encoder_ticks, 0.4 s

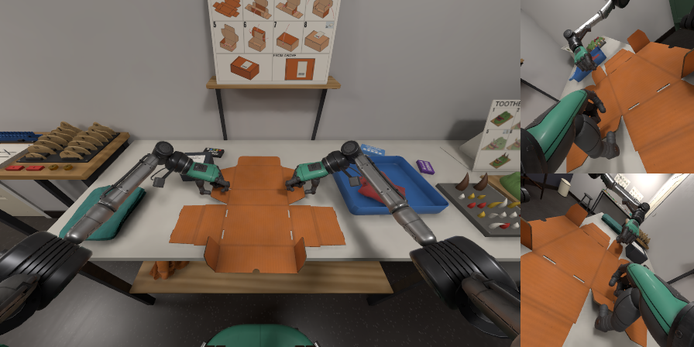R joints 45 26 -28 68 85 -84 -76, 537 -138 49, 0 21 -98, 1 98 21, 24, tips 17 19 106, 17 73 107, 7 44 74, -10 40 66, -21 39 60. L joints 48 32 -36 68 93 -80 -78, 535 156 48, 1 -21 -98, 0 98 -21, 25, tips 17 -18 107, 17 -72 108, 6 -43 74, -10 -41 66, -21 -39 59. Torso joints 276. Base. Head 0 38. Camera 125 0 535, 73 0 -69, 0 -100 0
2559,2346,1727,2817,3011,1092,1178,24,17,19,106,17,73,107,7,44,74,-10,40,66,-21,39,60,2588,2417,1635,2819,3111,1136,1161,25,17,-18,107,17,-72,108,6,-43,74,-10,-41,66,-21,-39,59,276,0,0,2048,2048,2483

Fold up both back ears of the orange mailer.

2545,2283,1761,2801,3072,1114,1164,20,17,23,106,16,73,107,7,44,74,-10,40,65,-22,39,60,2564,2355,1677,2808,3178,1156,1145,19,17,-24,105,16,-73,108,6,-43,73,-10,-41,66,-21,-39,59,275,0,0,2048,2049,2481
